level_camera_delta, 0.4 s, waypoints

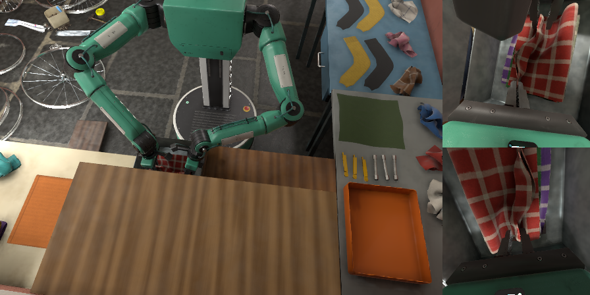R -305 1240 565, -1 100 -3, -14 -3 -99, 19. L -160 1218 519, -35 90 -26, 12 33 94, 3. Base. Camera 1277, -1 88 47, 100 1 0

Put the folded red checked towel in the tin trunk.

R499499494500500500512 L500500500500500500498 B500500500
